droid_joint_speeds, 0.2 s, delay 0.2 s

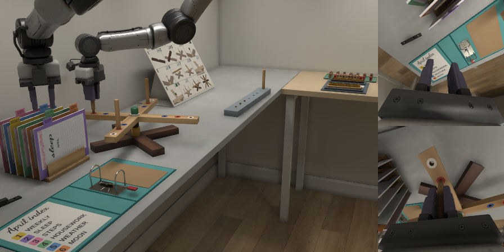R joints 33 -8 -55 61 23 -87 51, 473 83 157, 0 0 -100, -1 -100 0, 13. L joints -4 71 -26 113 59 -72 -15, 330 447 240, 0 0 -100, -73 -69 0, 30. Torso joints 752. Base. Camera -456 1215 518, 42 -85 -32, -90 -44 -2

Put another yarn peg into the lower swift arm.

[0.00, -0.03, 0.00, -0.15, -0.01, 0.12, -0.04, 1.00, 0.00, 0.00, 0.00, 0.00, 0.00, 0.00, 0.00, 0.68, 0.000, 0.000, 0.000, 0.00]
